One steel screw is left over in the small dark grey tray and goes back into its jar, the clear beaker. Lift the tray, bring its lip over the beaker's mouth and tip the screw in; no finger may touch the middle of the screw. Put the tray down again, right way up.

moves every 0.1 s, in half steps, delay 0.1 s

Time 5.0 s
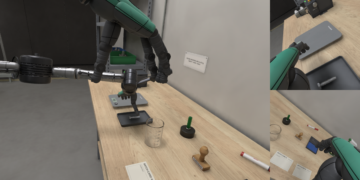C521 R498519321501600500595499532096t515488623i521606624m504606625r487607622l472604602e472504234 L502591424517598512532506405096t515536606i521370607m504369608r487369605l469375583e417538382

hold
hold
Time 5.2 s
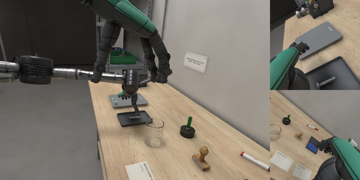C521 R498519321501600500595499532096t515488623i521606624m504606625r487607622l472604602e472504234 L502591424517598513533506406096t515536606i521370607m504369608r487369605l469375583e418538382

L496528496t500498502i500502502m500503502r500502502l501502502
L495556491t500492507i500508507m500508507r500505504l502506507
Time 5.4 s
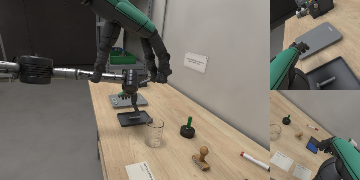C521 R498519321501600500595499532096t515488623i521606624m504606625r487607622l472604602e472504234 L502591424517598513533506406096t515536606i521370607m504369608r487369605l469375583e417538382

L495564491t500495504i500510508m500505504r500505504l502507509
L499550496t500496503i500505504m500505504r500505504
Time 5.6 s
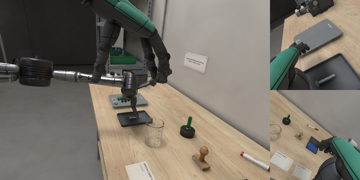C521 R498519321501600500595499532096t515488623i521606624m504606625r487607622l472604602e472504234 L501597423517598513533506406096t515534609i521373609m504372610r487371606l470377586e417540381

L499538499t500499502i500504503m500505504r500504504l501503503
L499526499r500504504
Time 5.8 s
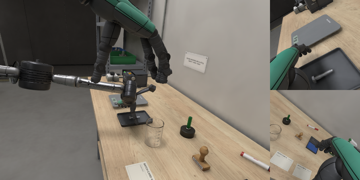C521 R498519321501600500595499532096t515488623i521606624m504606625r487607622l472604602e472504234 L501602423517598513533506406096t515531611i521379614m504375613r487375609l471382591e418542380

L499512499t500498501r500503503l500499499
L500502500t500497501
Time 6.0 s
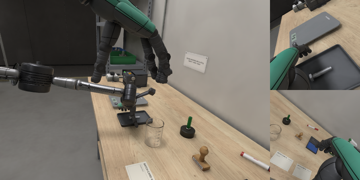C521 R498519321501600500595499532096t515488623i521606624m504606625r487607622l472604602e472504234 L501605423517598513533506406096t515530613i521380615m504379616r487377612l472384594e418544379

Li500502501m500501500
Lt500501500i500499500m500499500
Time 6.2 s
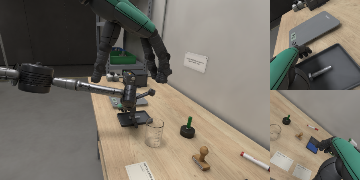C521 R498519321501600500595499532096t515488623i521606624m504606625r487607622l472604602e472504234 L501606423517598513533506406096t515529613i521381615m504380617r487379613l472384593e418544378

Lt499500500i500501500m500501500
Lt500499501i500499500m500499500
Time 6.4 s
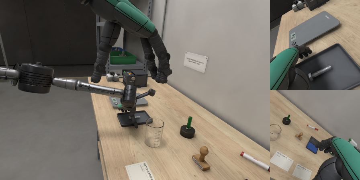C521 R498519321501600500595499532096t515488623i521606624m504606625r487607622l472604602e472504234 L501606423517598513533506406096t515527614i521381616m504380617r487379613l472384593e418544378

Lt484497501i501507505m500511506r500512507l498508507
Lt485487505i501518506m500516505r499519507l499510508
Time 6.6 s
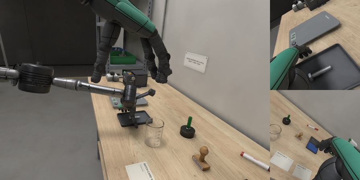C521 R498519321501600500595499532096t515488623i521606624m504606625r487607622l472604602e472504234 L501606423517598513533506406096t515527614i521381616m504380617r487379613l472384593e418544378

Lt487478507i501519506m500517504r499519506
Lt496474507i500519505m500518502r500520504
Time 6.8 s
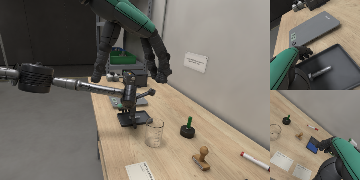C521 R498519321501600500595499532096t515488623i521606624m504606625r487607622l472604602e472504234 L501605423518598513533506406096t505525616i522388620m504389621r487389619l471390599e418544378

Lt500468508i500519503m500516502r499519502
L499506501t498454507i499519503m499517502r499520502
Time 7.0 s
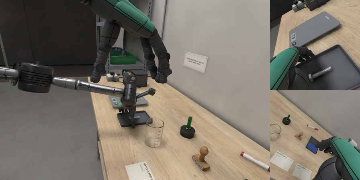C521 R498519321501600500595499532096t515488623i521606624m504606625r487607622l472604602e472504234 L501605423518598512533506406096t501519618i522396622m504396622r487396620l471393601e418544378

Lt495456507m499518501r498520502
Lm499518500
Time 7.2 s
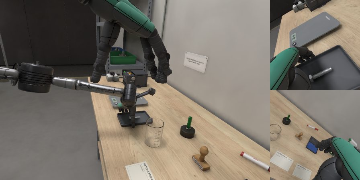C521 R498519321501600500595499532096t515488623i521606624m504606625r487607622l472604602e472504234 L501605423518598513533506406096t501520618i522399623m504398623r487398620l471394601e418543378

Lt499453507i500517502
Lt501452508
